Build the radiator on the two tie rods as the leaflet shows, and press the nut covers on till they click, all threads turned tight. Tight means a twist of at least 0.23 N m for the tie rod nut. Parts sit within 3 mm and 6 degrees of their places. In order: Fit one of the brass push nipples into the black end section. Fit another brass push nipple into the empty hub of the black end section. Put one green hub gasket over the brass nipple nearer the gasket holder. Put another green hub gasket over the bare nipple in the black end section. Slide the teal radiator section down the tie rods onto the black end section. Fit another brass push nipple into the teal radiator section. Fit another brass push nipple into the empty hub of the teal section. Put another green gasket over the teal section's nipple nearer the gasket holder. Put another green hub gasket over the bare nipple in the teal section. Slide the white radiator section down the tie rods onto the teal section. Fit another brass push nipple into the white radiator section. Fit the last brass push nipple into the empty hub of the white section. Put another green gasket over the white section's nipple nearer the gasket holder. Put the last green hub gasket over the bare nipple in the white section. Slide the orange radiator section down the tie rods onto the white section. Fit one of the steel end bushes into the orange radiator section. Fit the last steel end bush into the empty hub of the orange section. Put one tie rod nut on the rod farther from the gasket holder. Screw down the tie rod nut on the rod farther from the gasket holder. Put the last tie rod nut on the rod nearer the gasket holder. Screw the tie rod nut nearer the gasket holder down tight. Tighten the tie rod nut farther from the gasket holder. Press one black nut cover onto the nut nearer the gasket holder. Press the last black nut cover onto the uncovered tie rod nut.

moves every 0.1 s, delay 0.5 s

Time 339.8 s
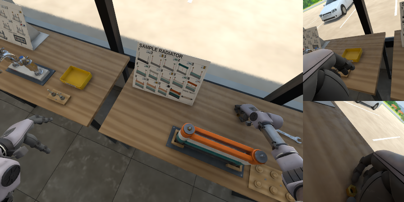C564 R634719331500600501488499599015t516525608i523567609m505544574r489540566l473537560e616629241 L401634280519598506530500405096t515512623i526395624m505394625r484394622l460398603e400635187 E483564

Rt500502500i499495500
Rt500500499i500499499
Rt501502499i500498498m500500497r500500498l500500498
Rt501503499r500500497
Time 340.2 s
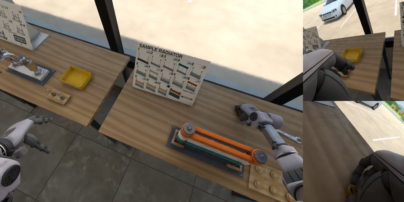C564 R634718331500600500488500599007t515530608i522561609m505544574r489540566l473537560e616629241 L401634280519598506530500405096t515512623i526395624m505394625r484394622l460398603e400635187 E483564

R500499499t501504499i500496499m500500497r500500497l500500497
R499493499m500500497r500500497
R500485500m500500497r500500497l500500498
R500473502500499500500i500496498m500500497r500500497l500500498
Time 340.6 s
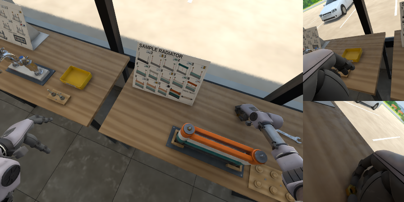C564 R634719331500600500488500599006t515530608i522559609m505544573r489540565l473537559e616629241 L401634280519598506530500405096t515512623i526395624m505394625r484394622l460398603e400635187 E483564

R499465503500498500500
R495457507500495500500m500500497r500501498l500501498
R491455512500492500500
R488453516500490500500
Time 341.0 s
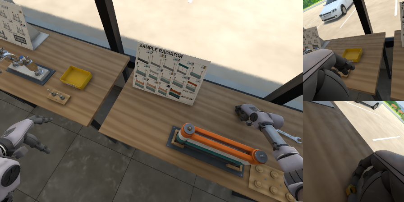C564 R634717331500600500488500599005t515531608i522558609m505544569r489540562l473537556e616629240 L401634280519598506530500405096t515512623i526395624m505394625r484394622l460398603e400635187 E483564

R486452518499489500500t500504499m500501499r500501499l500501499
R486451519499488501500
R486452519500487501500
R486452519500487501500
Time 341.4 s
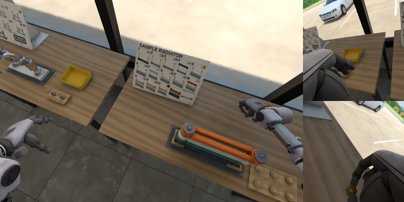C564 R633702333501600500483500599005t515531608i522558609m505544566r488541559l473538554e625620236 L401634280519598506530500405096t515512623i526395624m505394625r484394622l460398603e400635187 E483564

R486452519500488500500
R487452519500489500500
R487453518500488500500
R489459516500489501500
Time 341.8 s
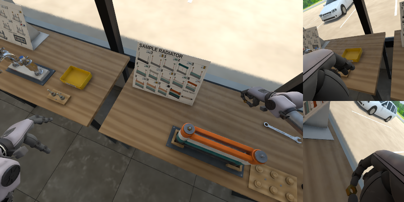C564 R627682340501600500468500595005t515531608i522558609m505545565r488542557l473539553e634606241 L401634280519598506530500405096t515512623i526395624m505394625r484394622l460398603e400635187 E483564

R491468512500492501500
R495483506499496500500
hold
R499500500
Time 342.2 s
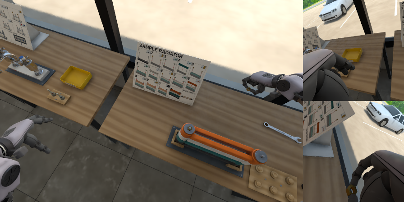C564 R622662348501600500452500588005t515531608i522558609m505545565r488542557l473539553e637594248 L401634280519598506530500405096t515512623i526395624m505394625r484394622l460398603e400635187 E483564

hold
B500501499
B499505494
B498514483
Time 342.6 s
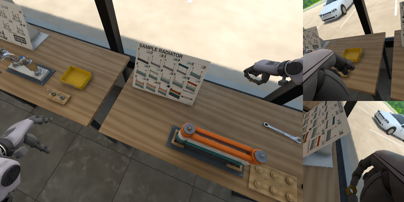C564 R618651352501600500443501582005t515531608i522558609m505545565r488542557l473539553e636592252 L401634280519598506530500405096t515512623i526395624m505394625r484394622l460398603e400635187 E483564

B497524469
B496534456
B495542446
B494550436
B494556428
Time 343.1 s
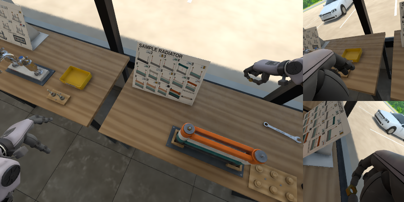C564 R618651352501600500443501582005t515531608i522558609m505545565r488542557l473539553e635593253 L401634280519598506530500405096t515512623i526395624m505394625r484394622l460398603e400635187 E483564

B494560425
B495562421
B495563419
B495562420
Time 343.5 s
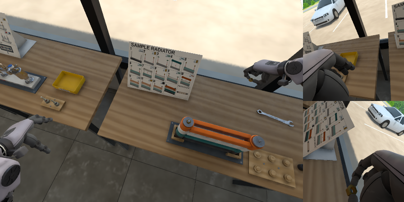C564 R618651352501600500443501582005t515531608i522558609m505545565r488542557l473539553e635593253 L401634280519598506530500405096t515512623i526395624m505394625r484394622l460398603e400635187 E483564

B495558426
B495554431
B495548439
B495540449
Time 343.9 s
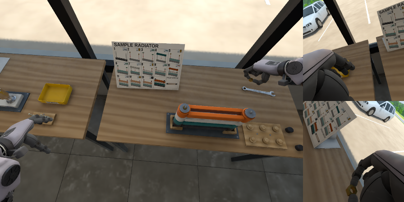C564 R618651352500600500444500583005t515531608i522558609m505545565r488542557l473539553e635592253 L401634280519598506530500405096t515512623i526395624m505394625r484394622l460398603e400635187 E483564

B496530460
B497521472
R501499501 B499511486
hold
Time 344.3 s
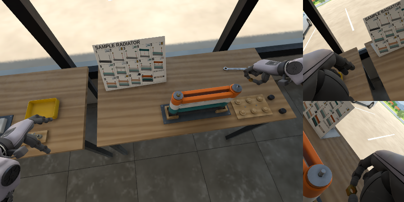C564 R618651352500600500444500583005t515531608i522558609m505545565r488542557l473539553e636592253 L401634280519598506530500405096t515512623i526395624m505394625r484394622l460398603e400635188 E483564

hold
hold
hold
hold
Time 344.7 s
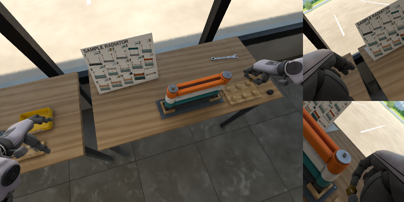C564 R618651352500600500444500583005t515531608i522558609m505545565r488542557l473539553e636593253 L401634280519598506530500405096t515512623i526395624m505394625r484394622l460398603e400635187 E483564

hold
R494500508500494500500
R486500517500488500500
R477500525500484500500
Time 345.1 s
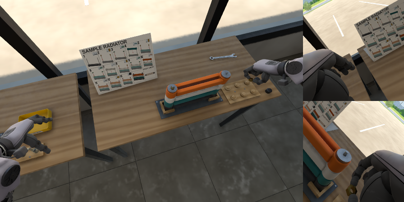C564 R618651352501600500444501583005t515531608i522558609m505545565r488542557l473539553e635593253 L401634280519598506530500405096t515512623i526395624m505394625r484394622l460398603e400635187 E483564

R475500528500482500500
R474500529500481500500
R474500530500480500500
R477500526500482499500t502504499i500495498l500501499
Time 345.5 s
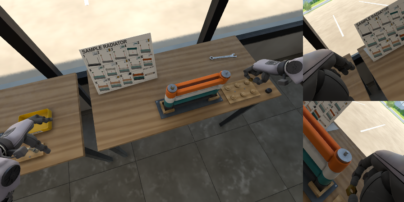C564 R618651353501600500441501581005t515531608i522558609m505545565r488542557l473539553e633596254 L401634280519598506530500405096t515512623i526395624m505394625r484394622l460398603e400635187 E483564

R482500520500486499500
R489500511500492499500
hold
hold
